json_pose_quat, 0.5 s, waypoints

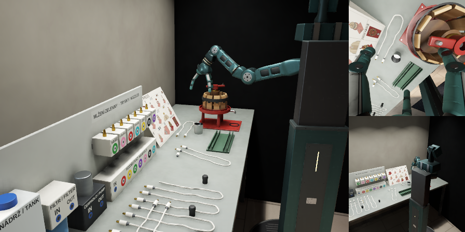R 332 560 276, 0 -1 -100, -7 -100 1, 148, tips 0 -84 153, 72 42 153, -72 42 152. Base. Camera -1501 478 637, 95 14 -29, 15 -99 -1
{"arm": {"position": [0.332, 0.560, 0.276], "rotation": [0.005, 0.999, -0.036, -0.001], "gripper": 0.148, "thumb": [0.000, -0.084, 0.153], "index": [0.072, 0.042, 0.153], "middle": [-0.072, 0.042, 0.152]}, "base": [0.000, 0.000, 0.000]}

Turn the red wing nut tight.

{"arm": {"position": [0.406, 0.552, 0.274], "rotation": [0.000, 0.999, -0.035, -0.001], "index": [0.071, 0.042, 0.153], "middle": [-0.073, 0.042, 0.152]}}
